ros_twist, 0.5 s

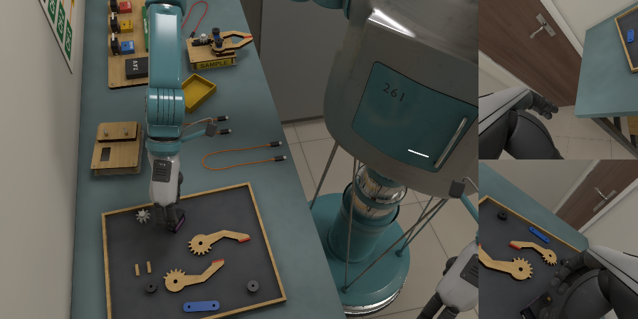R 508 -291 76, 0 0 -100, 87 49 0, 30, tips 15 25 124, 24 70 125, 6 69 125. L 392 194 150, 0 0 -100, -100 0 0, 96, tips 15 12 123, 21 -106 124, 4 -106 125. Base. Camera 742 67 814, -46 -36 -81, -62 79 0

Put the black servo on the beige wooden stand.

right_twist: {linear: {x: 0.001, y: -0.002, z: 0.000}, angular: {x: -0.01, y: 0.00, z: 1.16}}
right_gripper: {position: 0.030}
right_thumb: {thumb_x: 0.000, thumb_y: 0.000, thumb_z: 0.000}
right_index: {index_x: 0.000, index_y: 0.000, index_z: 0.000}
right_middle: {middle_x: 0.000, middle_y: 0.000, middle_z: 0.000}
left_twist: {linear: {x: 0.000, y: 0.000, z: 0.000}, angular: {x: 0.00, y: 0.00, z: 0.00}}
left_gripper: {position: 0.096}
left_thumb: {thumb_x: 0.000, thumb_y: 0.000, thumb_z: 0.000}
left_index: {index_x: 0.000, index_y: 0.000, index_z: 0.000}
left_middle: {middle_x: 0.000, middle_y: 0.000, middle_z: 0.000}
cmd_vel: {linear: {x: 0.000, y: 0.000}, angular: {z: 0.000}}
